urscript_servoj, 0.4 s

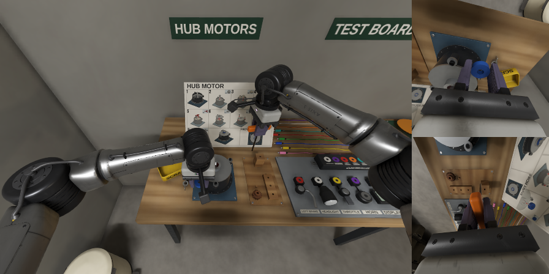R joints 96 27 -86 69 -87 99 -57, 643 -180 232, -1 0 -100, 99 17 -1, 15. L joints 85 19 -87 95 86 -92 75, 511 21 122, -1 0 -100, 1 100 0, 34. Torso joints 320. Base. Head 0 46. Camera 241 0 611, 70 0 -72, 0 -100 0
servoj([1.6760, 0.4664, -1.5004, 1.2073, -1.5216, 1.7199, -0.9946]) # right
rq_move(214) # right
servoj([1.4871, 0.3378, -1.5229, 1.6651, 1.5004, -1.6011, 1.3167]) # left
rq_move(163) # left
set_torso([0.320])
set_base([0.000, 0.000, 0.0000])
set_head([-0.0004, 0.8005])

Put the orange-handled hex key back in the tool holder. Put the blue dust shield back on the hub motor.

servoj([1.6097, 0.5232, -1.5220, 1.1542, -1.5612, 1.6524, -0.9212]) # right
rq_move(254) # right
servoj([1.5596, 0.1602, -1.4970, 1.3381, 1.5451, -1.6396, 1.1687]) # left
rq_move(255) # left
set_torso([0.322])
set_base([0.000, 0.000, -0.0002])
